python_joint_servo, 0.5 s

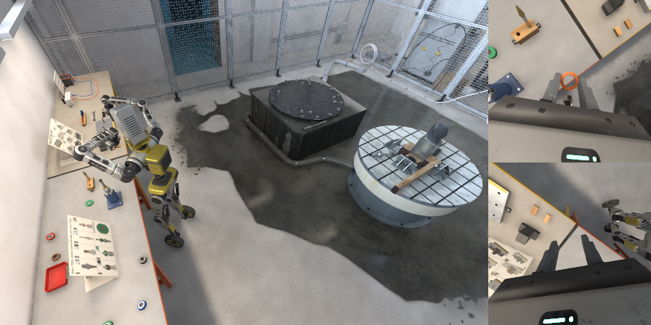R joints 125 47 -113 68 -69 102 -68, 503 -353 348, 0 0 -100, -100 6 0, 44. L joints 126 6 -97 109 97 -77 93, 366 -64 307, 44 -8 -89, -18 -98 0, 33. Torso joints 478. Base. Camera -910 1059 1570, 12 -67 -73, -98 -18 1
right.servo_j([2.188, 0.818, -1.976, 1.195, -1.208, 1.779, -1.181])
right.gripper.move(0.044)
left.servo_j([2.206, 0.109, -1.689, 1.906, 1.687, -1.346, 1.621])
left.gripper.move(0.033)
torso.move(0.478)
base.move(0.000, 0.000, 0.000)

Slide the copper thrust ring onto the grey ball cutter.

right.servo_j([2.188, 0.818, -1.975, 1.197, -1.208, 1.777, -1.179])
left.servo_j([2.207, 0.109, -1.688, 1.907, 1.688, -1.347, 1.622])
left.gripper.move(0.000)
base.move(0.002, 0.000, 0.306)
